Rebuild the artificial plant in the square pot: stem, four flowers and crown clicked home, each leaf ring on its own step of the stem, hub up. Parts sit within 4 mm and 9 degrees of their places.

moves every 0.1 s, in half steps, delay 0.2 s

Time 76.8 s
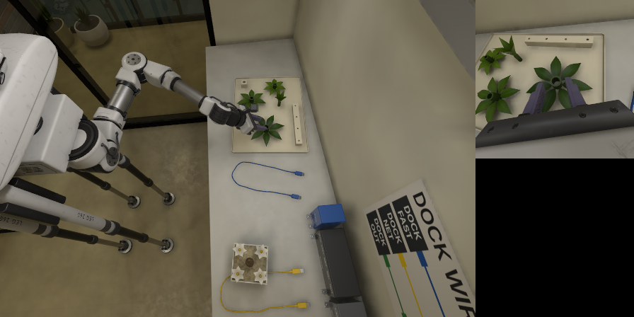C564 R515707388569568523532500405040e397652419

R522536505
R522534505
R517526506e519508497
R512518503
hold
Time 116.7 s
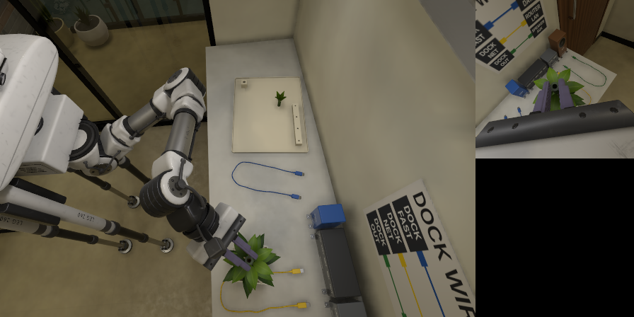C564 R498630252561566456441500419016e456621364

R500512500
R500512500
R500510500
R500510500
R500510500
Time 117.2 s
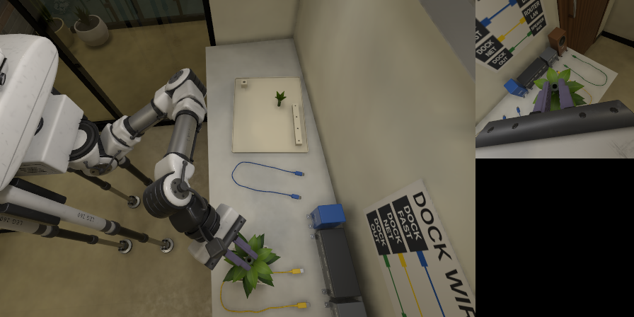C564 R498633253561566456441500419016e457623364

R500510500
R500512500
R500512500
R500510500
R500510500
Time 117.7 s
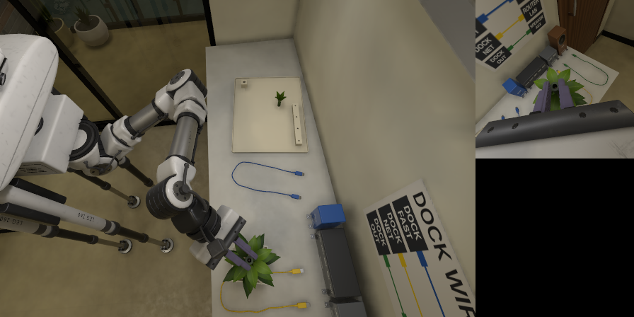C564 R498636253561566456441500419016e457624365

R500512500
R500512500
R500510500
R500510500
R500512500
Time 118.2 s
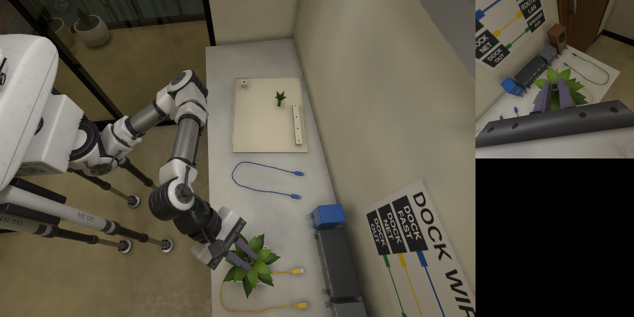C564 R498639253561566456442500419016e457625365

R500512500
R500510500
R500510500
R500510500
R500512500
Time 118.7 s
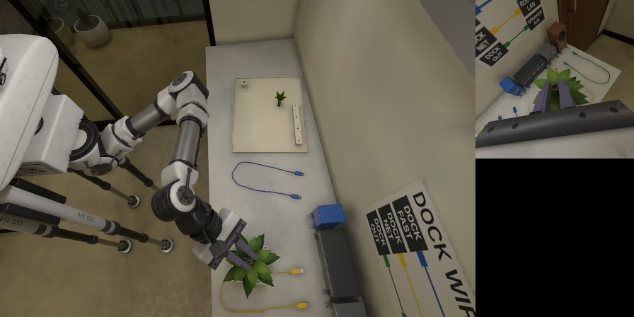C564 R498642253561566456441500419016e458626366

R500512500
R500510500
R500510500
R500512500
R500500500500500500500
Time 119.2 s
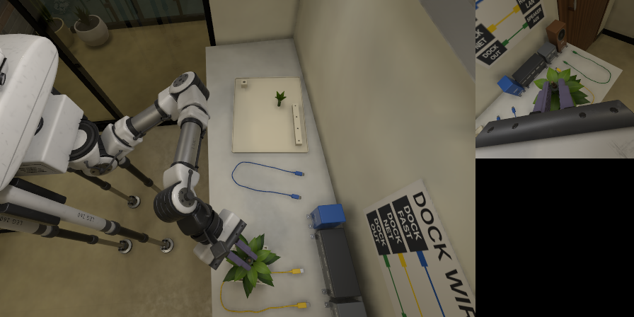C564 R498644253561566456441500419016e458627366

hold
hold
hold
hold
hold
R500500500502500501514
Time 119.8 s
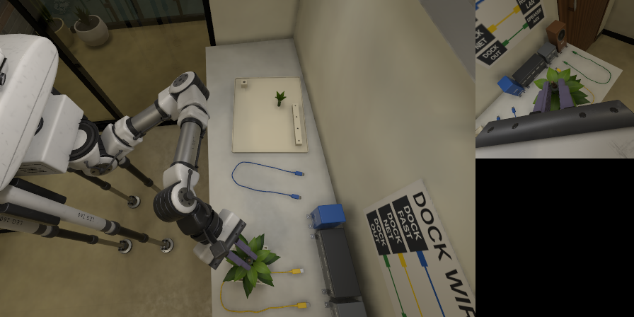C564 R498644253561566456441500419016e458627366

hold
hold
hold
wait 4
R488486508
R476472520
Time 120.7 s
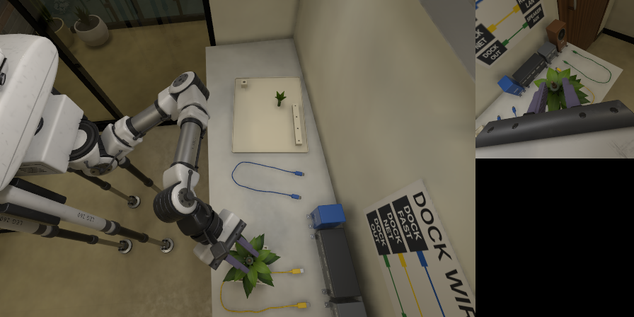C564 R498644253561567456441500419030e458627366

R473470536500494500500
R479480552500486500500
R490498572498482499500
R500514592498478499500
R511528602500478500500
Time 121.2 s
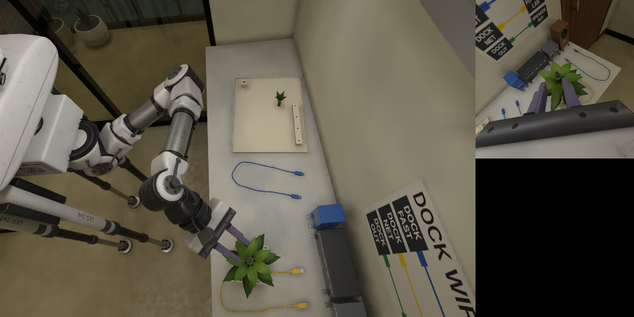C564 R493639262564566460447500415030e452624374

R517536604500478500500
R520540603500478500500
R520542601501478498500
R521544599501478498500
R524546598500480500500
